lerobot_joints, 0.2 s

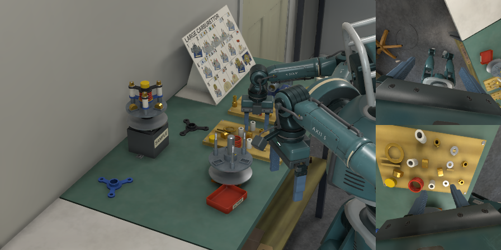R joints 91 137 -101 116 -94 81 -85, 109 -576 103, 0 1 -100, -91 42 0, 57. L joints 133 32 -94 106 130 -97 76, 340 93 393, 0 0 -100, 0 -100 0, 110. Torso joints 430. Base. Camera 867 1052 1198, -25 -82 -52, -95 31 -2
{"right_j1.pos": 90.8, "right_j2.pos": 136.7, "right_j3.pos": -100.6, "right_j4.pos": 116.0, "right_j5.pos": -94.5, "right_j6.pos": 81.2, "right_j7.pos": -85.3, "right_grip.pos": 52, "left_j1.pos": 132.6, "left_j2.pos": 32.0, "left_j3.pos": -94.2, "left_j4.pos": 106.4, "left_j5.pos": 130.0, "left_j6.pos": -97.3, "left_j7.pos": 75.7, "left_grip.pos": 100, "t1.pos": 429.8, "forward.pos": 0.0, "left.pos": 0.0, "turn_left.pos": 0.0}

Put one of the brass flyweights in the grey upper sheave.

{"right_j1.pos": 91.6, "right_j2.pos": 138.4, "right_j3.pos": -104.4, "right_j4.pos": 112.3, "right_j5.pos": -96.2, "right_j6.pos": 77.9, "right_j7.pos": -88.7, "right_grip.pos": 52, "left_j1.pos": 132.5, "left_j2.pos": 32.1, "left_j3.pos": -94.3, "left_j4.pos": 106.7, "left_j5.pos": 129.8, "left_j6.pos": -97.1, "left_j7.pos": 75.8, "left_grip.pos": 100, "t1.pos": 431.7, "forward.pos": 0.1, "left.pos": 0.1, "turn_left.pos": 0.0}
